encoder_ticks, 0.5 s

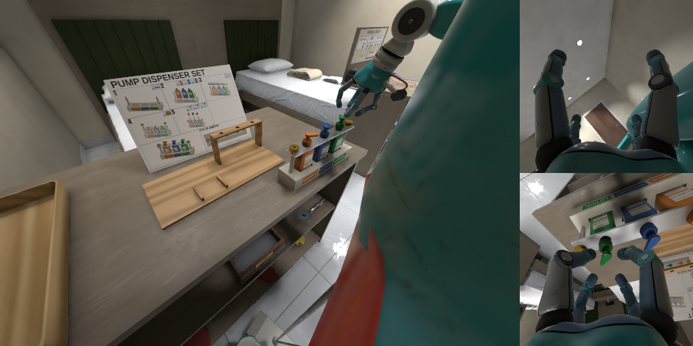R joints -40 61 33 108 68 -69 -22, 239 -647 977, 33 -9 -94, 92 24 30, 44, tips 0 -28 123, 29 0 123, 0 29 123, -29 0 123. L joints 43 -10 4 118 -41 75 -114, 228 105 1460, -71 -41 57, -59 79 -17, 126, tips 0 73 123, 73 0 123, 0 -73 123, -73 0 123. Torso joints 576. Base. Head -52 41. Camera 128 -66 1178, 47 -59 -66, -78 -62 0
1594,2744,2420,3276,2822,1267,1793,44,0,-28,123,29,0,123,0,29,123,-29,0,123,2540,1937,2095,3393,1581,2899,756,126,0,73,123,73,0,123,0,-73,123,-73,0,123,576,0,0,2048,1460,2519

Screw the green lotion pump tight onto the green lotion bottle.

1705,2939,2246,3143,2959,1175,1296,44,0,-28,123,29,0,124,0,29,123,-28,0,123,2541,1937,2095,3392,1581,2900,756,126,0,73,123,73,0,123,0,-73,123,-73,0,123,576,0,0,2048,1461,2518
